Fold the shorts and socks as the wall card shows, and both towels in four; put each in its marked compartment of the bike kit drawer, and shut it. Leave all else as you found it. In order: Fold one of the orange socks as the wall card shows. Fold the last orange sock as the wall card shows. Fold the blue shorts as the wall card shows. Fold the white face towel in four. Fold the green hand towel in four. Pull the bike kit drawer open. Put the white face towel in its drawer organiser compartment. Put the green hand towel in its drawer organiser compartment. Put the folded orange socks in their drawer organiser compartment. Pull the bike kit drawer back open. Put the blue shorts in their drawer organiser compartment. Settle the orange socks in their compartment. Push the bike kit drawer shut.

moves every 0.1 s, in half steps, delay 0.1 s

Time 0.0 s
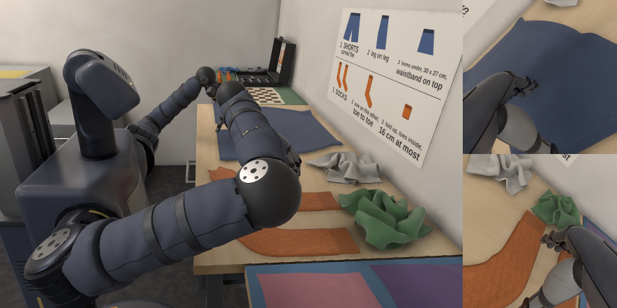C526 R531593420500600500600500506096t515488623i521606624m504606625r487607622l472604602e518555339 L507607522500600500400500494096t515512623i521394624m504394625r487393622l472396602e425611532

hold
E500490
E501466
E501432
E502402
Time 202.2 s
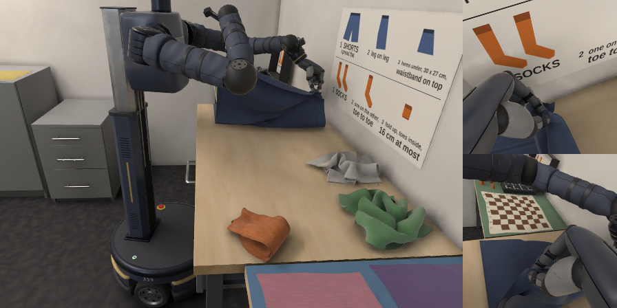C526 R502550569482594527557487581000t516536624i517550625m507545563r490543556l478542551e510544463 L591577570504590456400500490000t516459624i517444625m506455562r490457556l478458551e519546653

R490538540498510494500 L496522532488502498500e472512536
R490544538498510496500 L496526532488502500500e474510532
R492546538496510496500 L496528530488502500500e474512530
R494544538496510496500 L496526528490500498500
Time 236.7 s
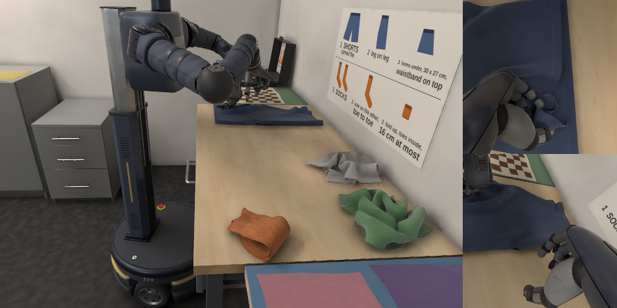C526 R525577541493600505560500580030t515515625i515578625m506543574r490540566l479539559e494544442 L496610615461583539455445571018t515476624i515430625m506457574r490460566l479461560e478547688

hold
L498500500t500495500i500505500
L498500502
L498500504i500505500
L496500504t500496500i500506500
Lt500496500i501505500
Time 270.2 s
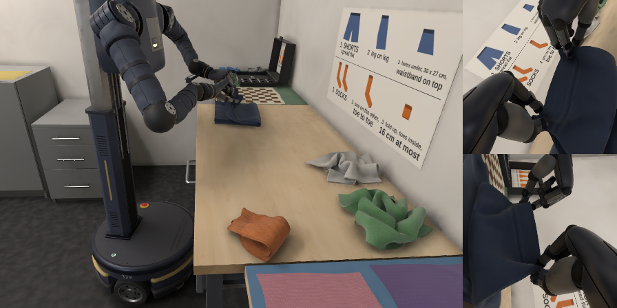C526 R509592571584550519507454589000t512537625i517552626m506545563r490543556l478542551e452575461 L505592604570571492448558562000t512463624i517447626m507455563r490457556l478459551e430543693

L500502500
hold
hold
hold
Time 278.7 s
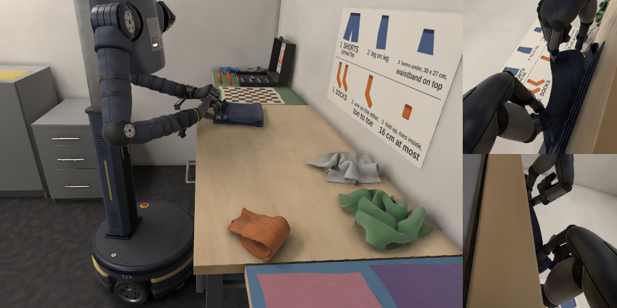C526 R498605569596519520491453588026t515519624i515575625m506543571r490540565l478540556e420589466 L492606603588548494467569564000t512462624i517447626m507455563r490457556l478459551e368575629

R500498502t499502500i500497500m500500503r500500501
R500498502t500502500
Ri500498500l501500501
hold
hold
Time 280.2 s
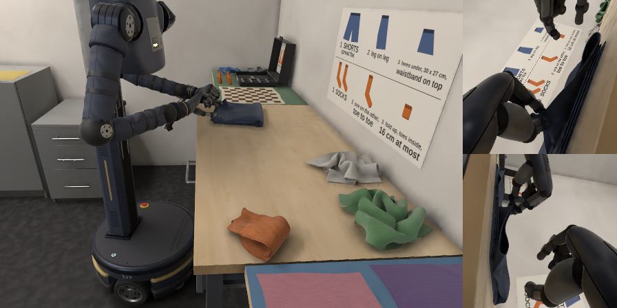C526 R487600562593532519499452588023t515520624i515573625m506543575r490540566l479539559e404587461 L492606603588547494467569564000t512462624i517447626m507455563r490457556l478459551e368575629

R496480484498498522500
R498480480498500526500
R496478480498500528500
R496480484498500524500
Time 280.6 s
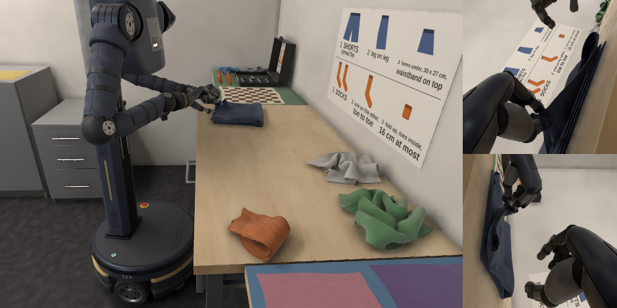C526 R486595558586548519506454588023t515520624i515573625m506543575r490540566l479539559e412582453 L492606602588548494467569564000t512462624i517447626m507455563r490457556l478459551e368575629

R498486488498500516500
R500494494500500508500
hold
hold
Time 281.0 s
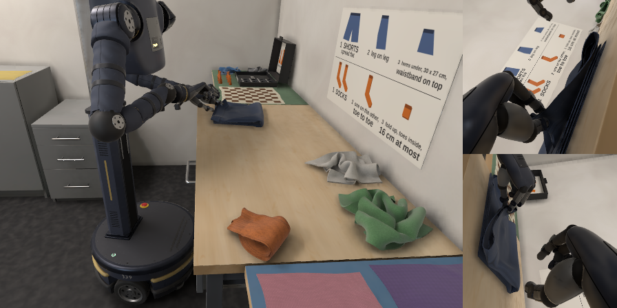C526 R485593555579558519511456589023t515520624i515573625m506543575r490540566l479539559e420577448 L492606603588548494467569564000t512462624i517447626m507455563r490457556l478459551e368575629

hold
L496494500t506475489i505528486m500500501r500500501l500500501
L494490500t504491496i501508496m500501505r500502504l501501503
L494492500t503508500i498488500m500502508r500503508l501503505
Lt503514501i499484500m500500506r500502505l500501504
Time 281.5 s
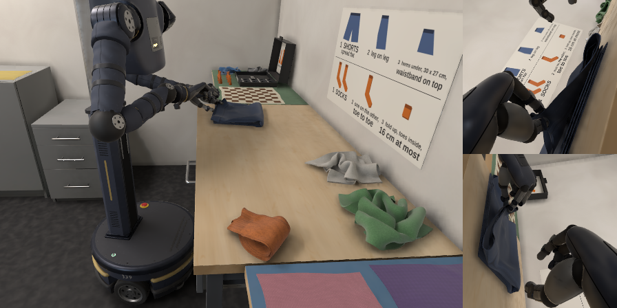C526 R485593555579558519511456589023t515520624i515573625m506543575r490540566l479539559e420577448 L491605603588548494467569564000t512462624i517446626m507456564r490458557l478459552e367575629

Lt503516501i499482499m500500503l500501503
Lt501510500i500490499m500500502r500500502
Lt500503500i500497500m500500502l500500502
Li500501500m500500504r500500502
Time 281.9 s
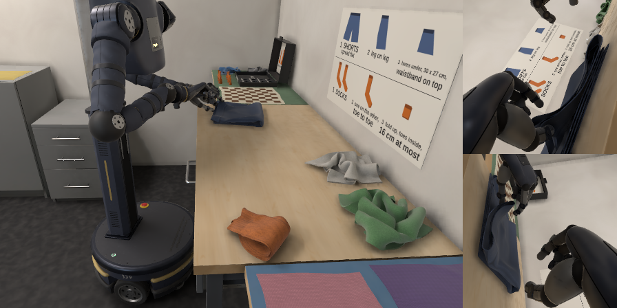C526 R485593555579558519511455589023t515520624i515573625m506543575r490540566l479539559e420577448 L491605603588548494467569564020t516477624i515429625m507456571r490460563l478461557e367574629

Lr500500502l501500502
R508494492 L488498508t500499500r500500502
R520488480 L470498522
R528484470502502504500 L464496534l500500501
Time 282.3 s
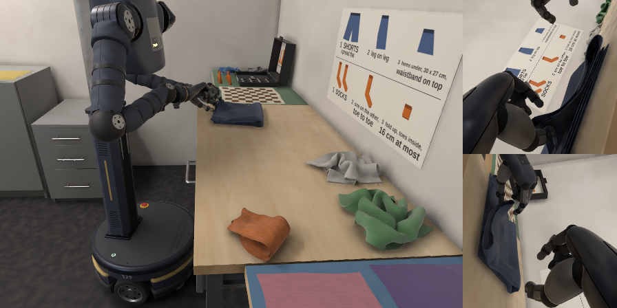C526 R486592555579558519511456589023t515520624i515573625m506543575r490540566l479539559e420576447 L490605603588548494467569564019t515477624i515430625m507457575r490460565l479461559e366573629

R534482462504504510500 L470492538500500502500
R534480462506508518500 L486486538500500504500
R532482466510512526500 L502484536500500508500
R528486470512512532500 L514482532498500510500
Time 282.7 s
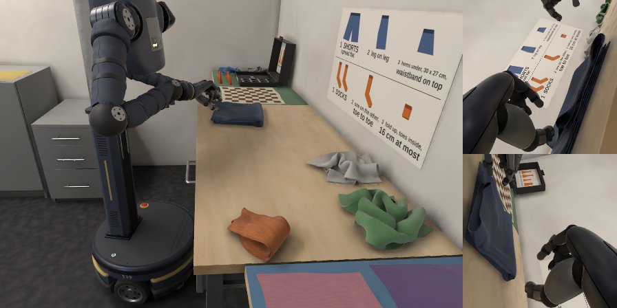C526 R492589547575563518518454587023t515520624i515573625m506543575r490540566l479539559e425570441 L484603611587549494466569564019t515477624i515430625m507457575r490460566l479461560e362568632

R524488474512512532500 L520476526498500508500
R522488472512514532500 L524474522500500508500
R524488470512514532500 L526474518500500510500
R526488470510514528500 L530476514498498512500
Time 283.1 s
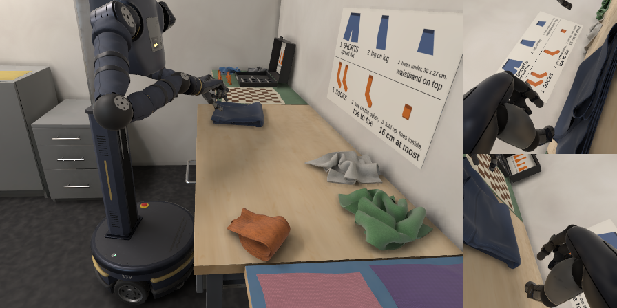C526 R497586540560578519537453580023t515520624i515573625m506543575r490540566l479539559e430563437 L488598617583555493461567564019t515477624i515430625m507457575r490460566l479461560e365565645

R528488468510514524500 L534476510494496516500
R528488464510516520500 L538474508490496524500
R530490462508520516500 L542472506488494528500
R532490460508520514500 L550474506486492530500
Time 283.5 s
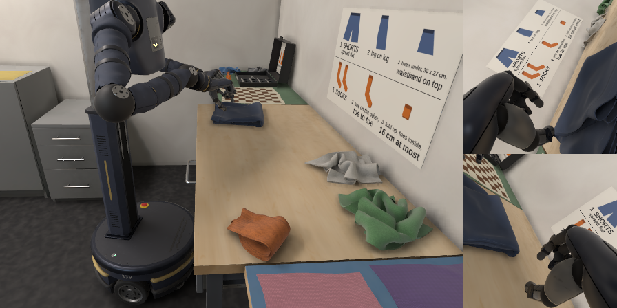C526 R502584533546586520554455571023t515520624i515573625m506543575r490540566l479539559e433556434 L495593619575565492451563560019t515477624i515430625m507457575r490460566l479461560e376559667

R534490458508520514500 L556474506486492532500
R534490456506520514500 L562472504486492532500
R536490454506520514500 L568472505486492532500
R534490456508520512500e502474488 L568476506486492530500
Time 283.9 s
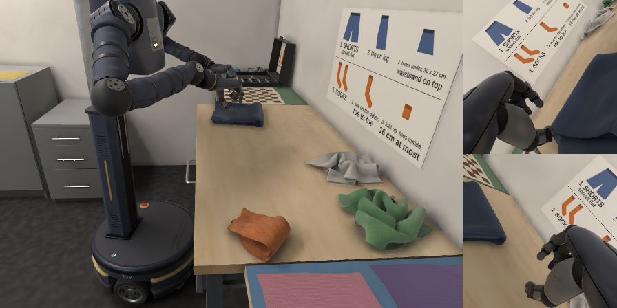C526 R510582523538590518571458557023t515520624i515573625m506543575r490540566l479539559e432551431 L508587620556582487432554549019t515477624i515430625m507457575r490460566l479461560e412539693

R532490460506518510500e504476490 L564478504488494526500
R524492466504514510500e502484494 L552480506490494520500
R518494474504510508500 L540484504492496516500
R510496486502506504500 L522492502496498510500
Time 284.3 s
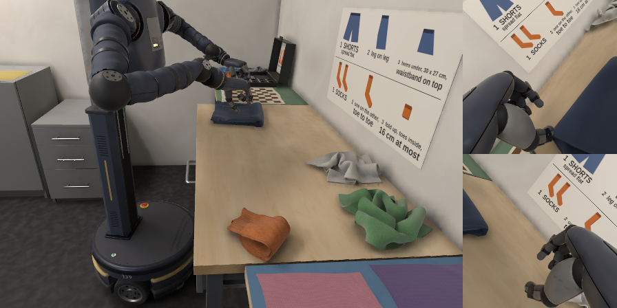C526 R516580515534592518580462547023t515520624i515573625m506543575r490540566l479539559e433547429 L520584621541589482421545542019t515477624i515430625m507457575r490460566l479461560e429527697

L508496502
R500500500
hold
hold
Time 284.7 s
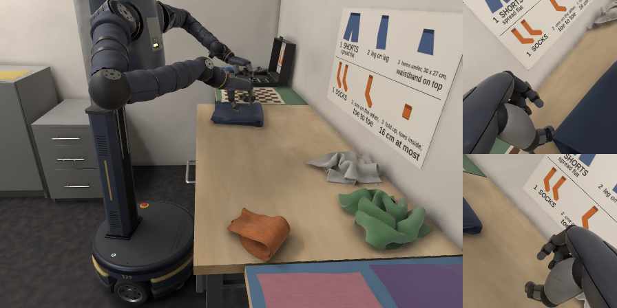C526 R517580513533593518582463544023t515520624i515573625m506543575r490540566l479539559e433547429 L522583621537591481419542541019t515477624i515430625m507457575r490460566l479461560e435520697

hold
hold
R498502498
hold
R500502500
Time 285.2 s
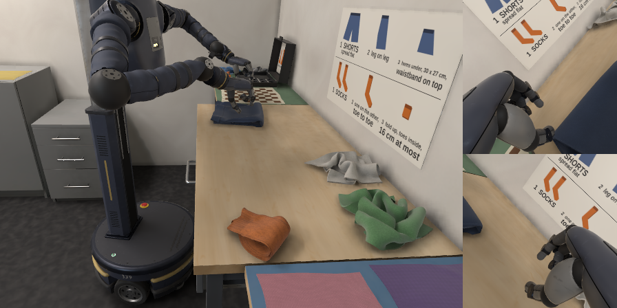C526 R517580513533593518581463545023t515520624i515573625m506543575r490540566l479539559e433546429 L522583621538591481419542541019t515477624i515430625m507457575r490460566l479461560e435520697

hold
R500500500
B500500499
B500500495
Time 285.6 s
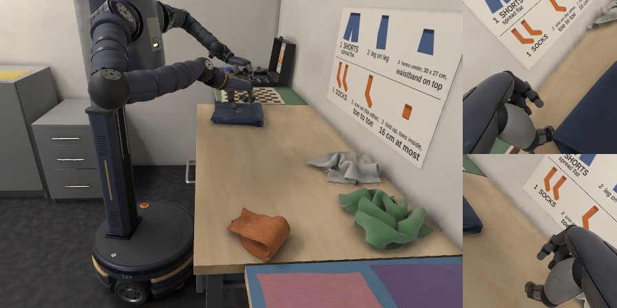C526 R517580513533593518581463545023t515520624i515573625m506543575r490540566l479539559e433547429 L522583621538591481419542541019t515477624i515430625m507457575r490460566l479461560e435520697

B500500488
B500500479
R500500498 Le506490500 B500500471
B500500464
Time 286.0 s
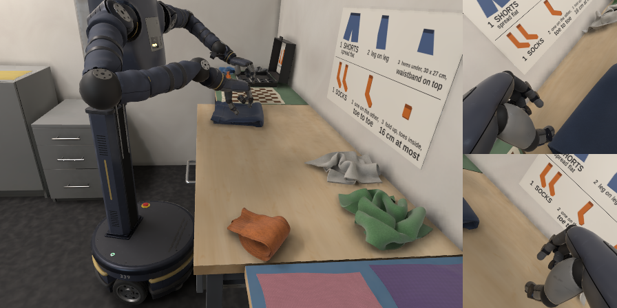C526 R514580507534593516584463540023t515520624i515573625m506543575r490540566l479539559e425546427 L526583614537591479421542545019t515477624i515430625m507457575r490460566l479461560e443520694

L500500498 B500500458
B500500451
R498500498 L502498498 B500500445
Le508486497 B500500439
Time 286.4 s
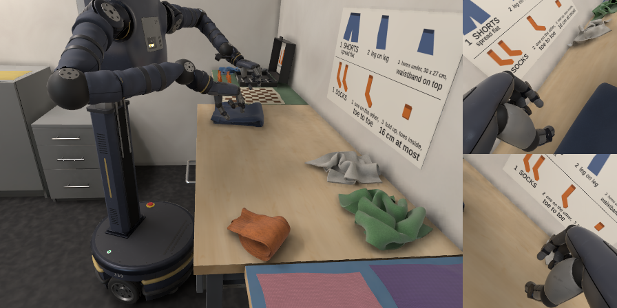C526 R506580493535593512588463529023t515520624i515573625m506543575r490540566l479539559e411546426 L531583599534591475428542555019t515477624i515430625m507457575r490460566l479461560e457519689

B500500434
B500500430
B500500426
B500500423
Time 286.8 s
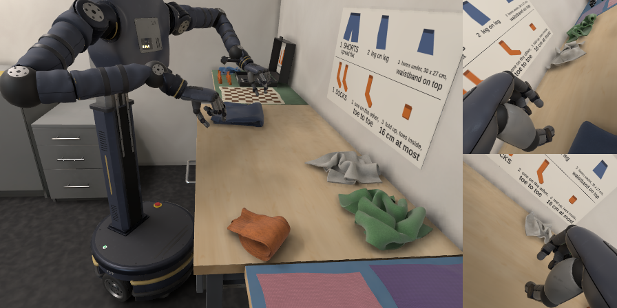C526 R490580473537593504592463511023t515520624i515573625m506543575r490540566l479539559e384546426 L536583571528591468440542568019t515477624i515430625m507457575r490460566l479461560e482517675

L499500498 B500500420
R499500498 B500500418
B500500417
B500500417
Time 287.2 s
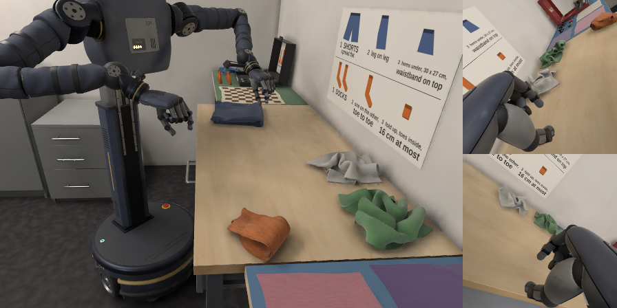C526 R466580453537593495592463488023t515520624i515573625m506543575r490540566l479539559e352546434 L535583537519591463458542581019t515477624i515430625m507457575r490460566l479461560e508516651

B500500417
B500500418
B500500420
B500500423
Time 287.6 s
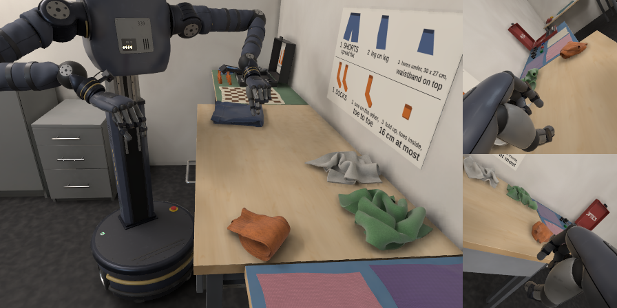C526 R433580440534593485585463463023t515520624i515573625m506543575r490540566l479539559e315546455 L523583501508591459483542589019t515477624i515430625m507457575r490460566l479461560e531516614

B500500427
B500500431
B500500435
B500500440
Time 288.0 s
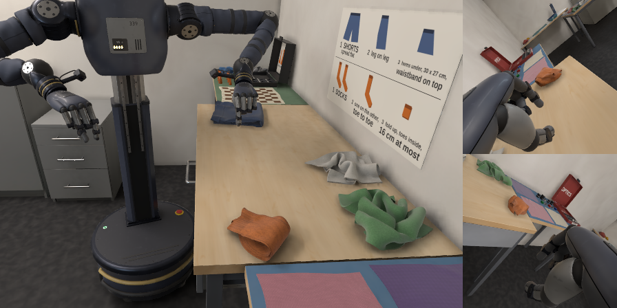C526 R410580436531593479576463447023t515520624i515573625m506543575r490540566l479539559e299546471 L509583479500591458500542591019t515477624i515430625m507457575r490460566l479461560e538516592

R502500501 B500500446
L501500503 B500500453
B500500460
B500500467
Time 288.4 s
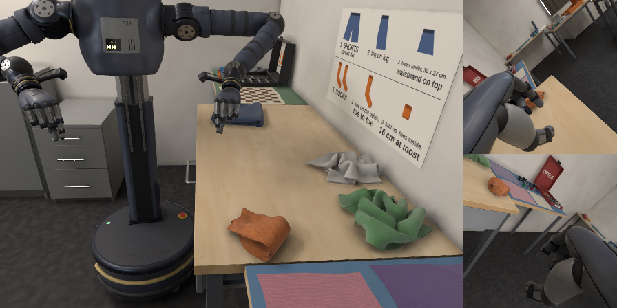C526 R388580436527593474566463435023t515520624i515573625m506543575r490540566l479539559e284547492 L494583462493591459515542589019t515477624i515430625m507457575r490460566l479461560e541517565

L502500501 B500500473
R502500501 B500500481
Le500514510 B500500489
L501500502 B501500496
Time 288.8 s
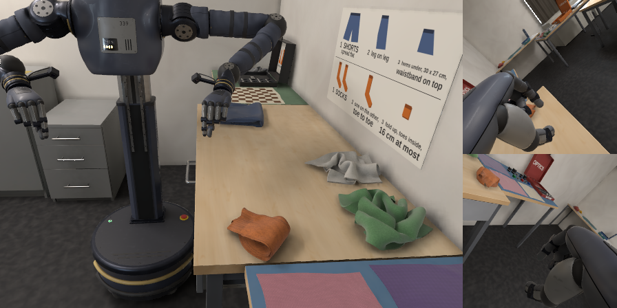C526 R381580437525593472562463431023t515520624i515573625m506543575r490540566l479539559e280547499 L488583456491591459521542588019t515477624i515430625m507457575r490460566l479461560e541517558

R502498500 Le500514510 B507500500
B516500501
B526500501
B535500501
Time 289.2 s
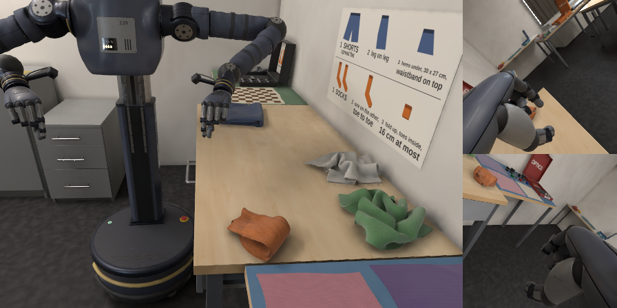C526 R382580433525593472562463431023t515520624i515573625m506543575r490540566l479539559e280547496 L488582453490591459521542588019t515477624i515430625m507457575r490460566l479461560e541520555

B543500501
B551500500
B557500500
B562500501
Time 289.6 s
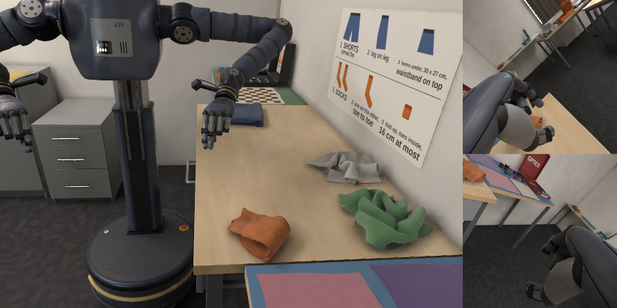C526 R384580413525593472562463431023t515520624i515573625m506543575r490540566l479539559e283547478 L491582432490591459521542588019t515477624i515430625m507457575r490460566l479461560e544520538

B565500501
B568500500
B568500500
B567500501
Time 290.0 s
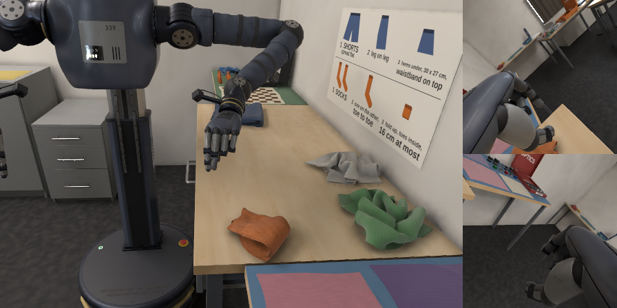C526 R388580384525593472562463431023t515520624i515573625m506543575r490540566l479539559e287547450 L495583403491591459521542588019t515477624i515430625m507457575r490460566l479461560e548520510

B564500501
B560500501
R500500502 B554500500
B548500500
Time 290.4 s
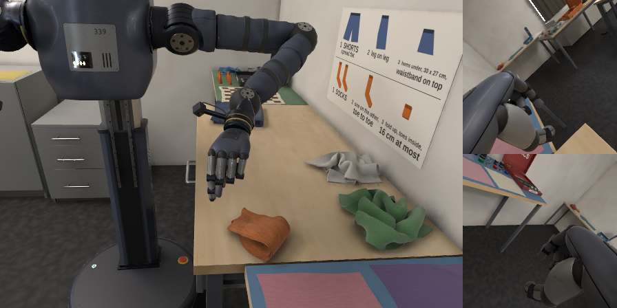C526 R393580356525593473562463431023t515520624i515573625m506543575r490540566l479539559e291547422 L499583376491591459520542588019t515477624i515430625m507457575r490460566l479461560e551520482

B540500500
B532500501
B522500500
B512500500
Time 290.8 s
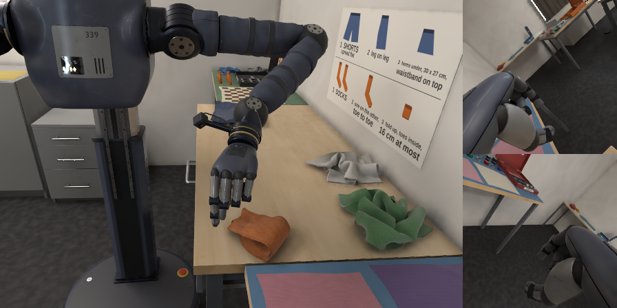C526 R395581340525593473563463431023t515520624i515573625m506543575r490540566l479539559e293547404 L502583360491591459520542589019t515477624i515430625m507457575r490460566l479461560e554520464

B504500501
B500500506
B499500512
B500500519
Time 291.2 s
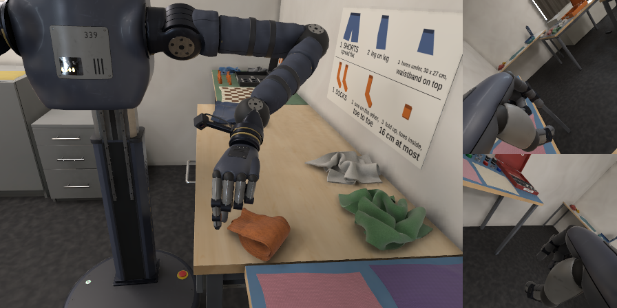C526 R396580339525593473563463432023t515520624i515573625m506543575r490540566l479539559e294547400 L503582360491591459519542589019t515477624i515430625m507457575r490460566l479461560e554520462

B500500526
R502500499 L502502499 B500500533
L501500502 B500500539
R501498503 B500500545
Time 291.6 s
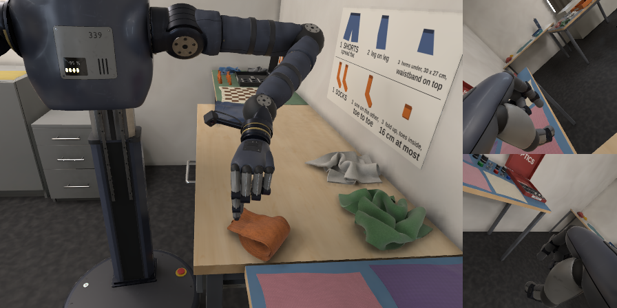C526 R407580337528593475569463438023t515520624i515573625m506543575r490540566l479539559e299547391 L511583367495591458512542590019t515477624i515430625m507457575r490460566l479461560e554520473

L501500503 B500500550
B500500555
R503500499 B500500560
B500500565
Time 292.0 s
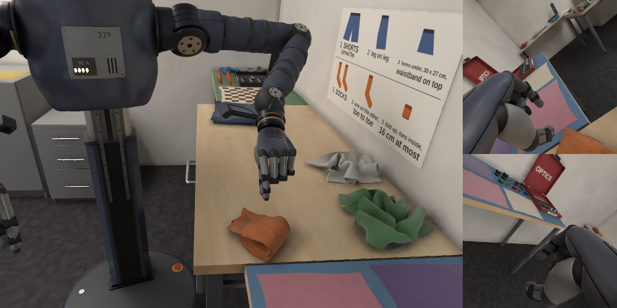C526 R427580338531593480578463449023t515520624i515573625m506543575r490540566l479539559e311547375 L525583384501591458497542591019t515477624i515430625m507457575r490460566l479461560e550521494

B500500569
L501498503 B500500573
B500500576
B500500579
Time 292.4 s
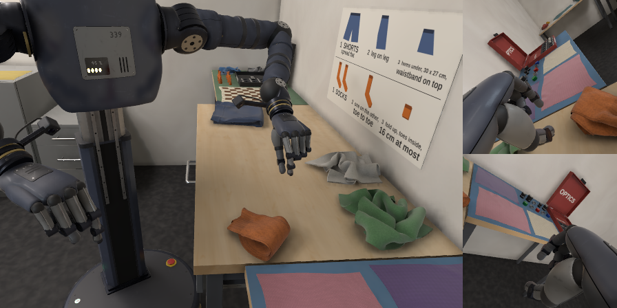C526 R454580344535593487587463467023t515520624i515573625m506543575r490540566l479539559e332547355 L540583410510591459478542588019t515477624i515430625m507457575r490460566l479461560e541522522

B500500581
L500500500500498500500 B500500583
B500500583
B500500584
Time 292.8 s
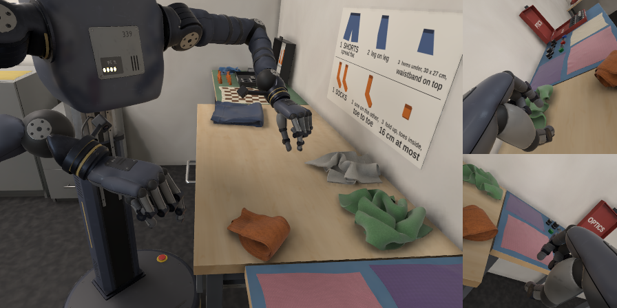C526 R482580357537593496592463489023t515520624i515573625m506543575r490540566l479539559e361547338 L549583443520591463456542580019t515477624i515430625m507457575r490460566l479461560e522522552

B500500584
B500500584
B500500583
B500500581
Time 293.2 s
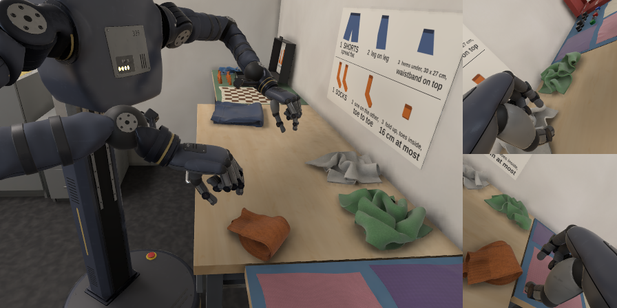C526 R506580378537593505592463513023t515520624i515573625m506543575r490540566l479539559e394547329 L549583477529591469438542566019t515477624i515430625m507457575r490460566l479461560e496522576

B500500578
B500500576
B500500573
B500500569
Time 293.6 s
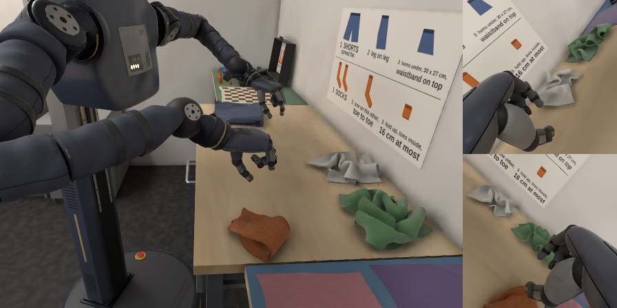C526 R525580405534593515585463537023t515520624i515573625m506543575r490540566l479539559e434547329 L541583512536591478423542547019t515477624i515430625m507457575r490460566l479461560e459522595

B500500564
B500500560
B500500555
L500500498 B500500549
